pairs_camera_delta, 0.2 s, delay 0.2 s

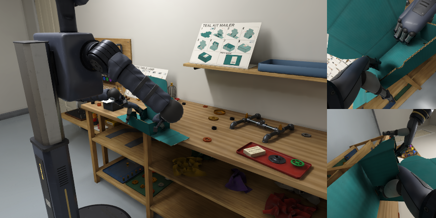R -11 116 1438, 28 59 76, -76 -35 55, 0, tips 20 47 120, 19 61 125, 5 55 123, -13 76 122, -27 77 109. L -185 64 1493, 7 91 41, -80 30 -52, 96, tips 15 10 124, 21 -106 124, 4 -106 125, -11 -105 122, -28 -102 104. Base. Camera 1381, -1 -94 -33

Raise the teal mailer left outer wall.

R: position x=-2 y=+23 z=+2 rotation rx=-0.3 ry=-0.4 rz=-1.5 thumb thumb_x=+0 thumb_y=+18 thumb_z=-9 index index_x=+1 index_y=-20 index_z=-8 middle middle_x=+0 middle_y=-10 middle_z=-6 little little_x=+0 little_y=+0 little_z=+0 | L: position x=-3 y=-29 z=-11 rotation rx=+6.6 ry=-4.7 rz=-15.7 thumb thumb_x=+0 thumb_y=+2 thumb_z=+0 index index_x=+0 index_y=+0 index_z=+0 middle middle_x=+0 middle_y=+0 middle_z=+0 ring ring_x=-2 ring_y=-3 ring_z=-1 little little_x=-1 little_y=-3 little_z=-2 | base forward=+0 left=+0 turn_left=+0.0
